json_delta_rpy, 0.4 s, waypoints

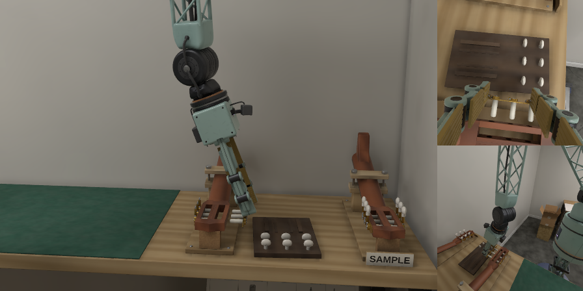R 565 464 104, 36 0 -93, 0 -100 0, 74. Camera 632 -880 513, -10 97 -20, 99 10 1

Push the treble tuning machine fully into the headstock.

{"arm": {"position": {"x": -7.5, "y": 0.8, "z": 1.1}, "rotation": {"roll": 0.0, "pitch": 0.0, "yaw": 0.1}, "grip": 0.37}}
